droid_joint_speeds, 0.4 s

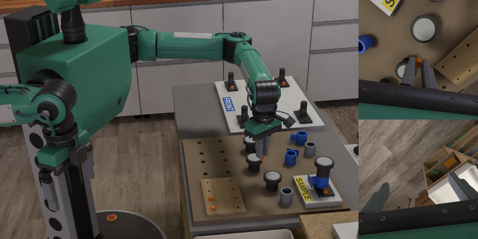R joints 8 110 7 110 114 -96 21, 424 -512 331, 0 0 -100, 0 100 0, 110. L joints 87 25 -88 84 -92 90 30, 650 89 118, -1 -1 -100, -48 -88 1, 13. Torso joints 548. Base. Camera 1037 -1128 942, -42 77 -48, 89 46 -5

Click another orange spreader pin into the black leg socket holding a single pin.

[0.00, 0.00, 0.00, 0.00, 0.00, 0.00, 0.00, 0.00, 0.00, 0.43, 0.03, 0.09, 0.01, 0.02, -0.34, 1.00, 0.000, 0.000, 0.000, 0.000]
